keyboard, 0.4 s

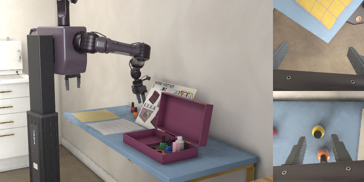R 39 506 2392, 21 97 15, 58 0 -81, 46. L -443 426 2505, 1 100 0, -50 0 -87, 110. Base. Camera 607, 0 18 98, 100 0 0

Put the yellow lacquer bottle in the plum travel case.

R> d7 f30 w6
